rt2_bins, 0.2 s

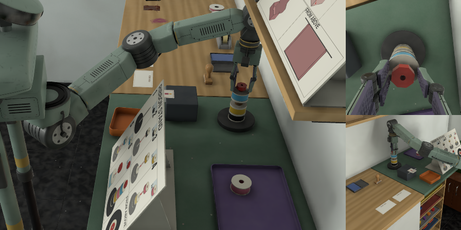R 843 121 153, 0 0 -100, 90 -44 0, 45. Base. Camera 339 -1027 910, 19 79 -59, 98 -19 5

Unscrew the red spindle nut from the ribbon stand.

0 128 128 129 128 128 119 244 128 128 128
